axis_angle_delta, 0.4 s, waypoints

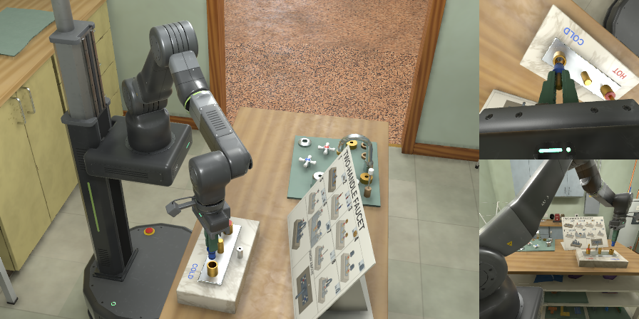R 421 -536 161, 0 0 -100, -64 77 0, 9. Base. Camera 710 -1483 1171, -18 77 -61, 98 22 0

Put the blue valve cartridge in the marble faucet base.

position: 0.0 0.0 -0.4; rotation: -0.99 0.08 -0.08 0.2; gripper: 0.0
base: 0.0 0.0 0.0
